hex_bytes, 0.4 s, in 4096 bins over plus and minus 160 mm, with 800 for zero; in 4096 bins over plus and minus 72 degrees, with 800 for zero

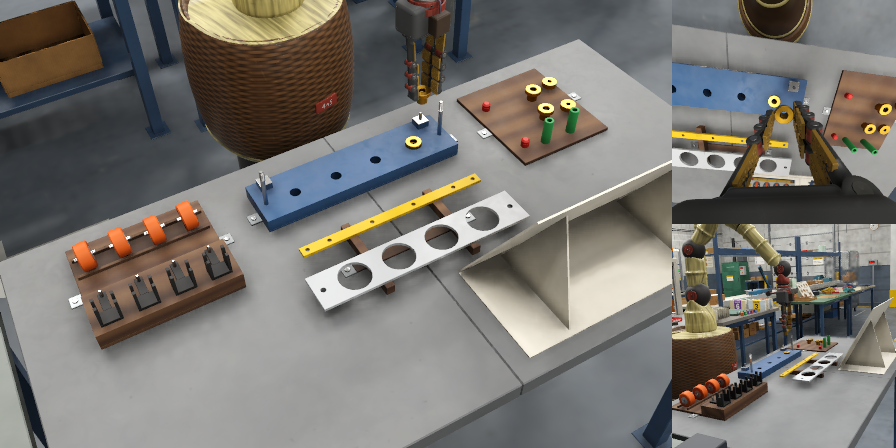R 113 838 1108, 1 100 0, 79 -1 61, 30. Camera 992, -4 73 68, 100 5 0

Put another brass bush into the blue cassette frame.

83241DA108068078C4D85
